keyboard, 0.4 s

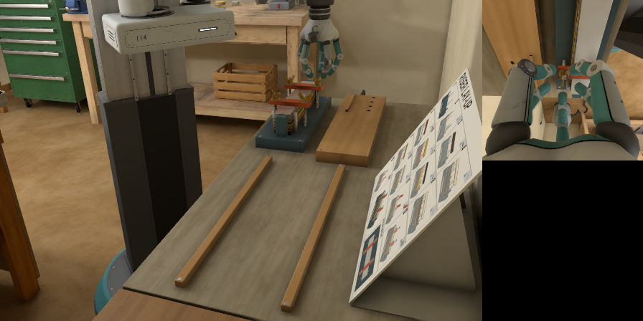R 208 377 1342, 1 100 0, -29 0 96, 45, tips 0 -31 147, 29 -9 147, 18 25 147, -18 25 147, -29 -9 147. Camera 491, -2 44 90, 100 5 0

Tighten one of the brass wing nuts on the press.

> d1 f3 w1 q20 j1 x5 thumb 0 4 -1 index -3 1 -1 middle -2 -3 -1 ring 2 -4 -1 little 4 2 -1
